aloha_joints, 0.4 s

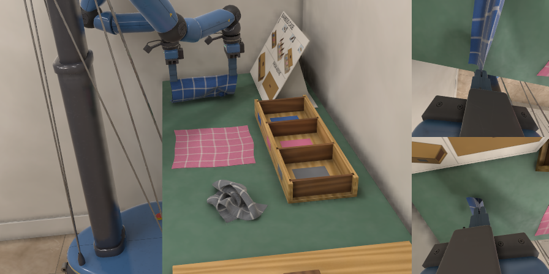R joints -47 30 59 0 -90 45, 441 175 111, 0 0 -100, 4 -100 0, 2. L joints -21 -35 129 0 -94 24, 209 166 111, 0 0 -100, 4 -100 0, 2. Torso joints 805. Base. Camera 257 -1662 825, 3 88 -47, 100 -7 -7
[-0.375, -0.619, 2.250, -0.002, -1.637, 0.419, 0.02, -0.822, 0.527, 1.036, 0.006, -1.563, 0.779, 0.02, 0.805, 0.000, 0.000, 0.000]

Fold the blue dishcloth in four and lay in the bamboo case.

[-0.659, -0.524, 2.034, 0.005, -1.508, 0.702, 0.00, -0.748, 0.430, 1.020, 0.003, -1.449, 0.705, 0.00, 0.805, 0.000, 0.000, 0.000]
